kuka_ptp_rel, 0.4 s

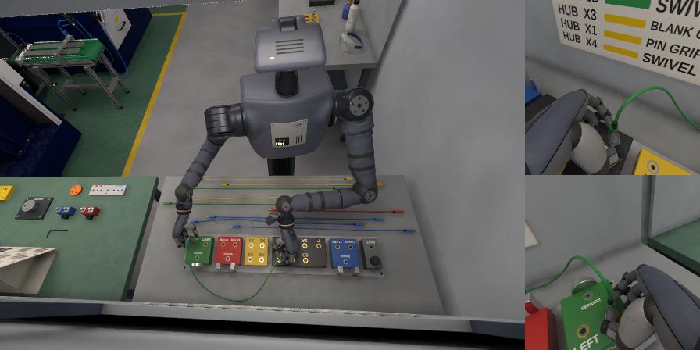R joints -34 13 37 118 47 -40 35, 362 -447 66, 57 40 -72, 60 -80 3, 2, tips 19 35 106, 19 58 108, 6 45 63, -10 43 56, -22 42 51. L joints 41 11 -88 104 -12 -89 139, 471 -88 82, 41 -51 -75, -80 -60 -3, 2, tips 19 -35 106, 19 -58 108, 7 -45 62, -10 -43 55, -22 -42 50. Torso joints 806. Base. Camera 634 -98 1053, -49 -1 -87, 11 99 -8

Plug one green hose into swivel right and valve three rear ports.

R: GRIP(0.0)
L: PTP_REL {A1 -0.60, A2 0.17, A3 -0.27, A4 -0.52, A5 -0.65, A6 0.64, A7 0.39}
L: GRIP(0.0)
L: SET_thumb({thumb_x 0.0, thumb_y 2.0, thumb_z 1.0})
L: SET_index({index_x 0.0, index_y -2.0, index_z 1.0})
L: SET_middle({middle_x 0.0, middle_y -0.7, middle_z 1.3})
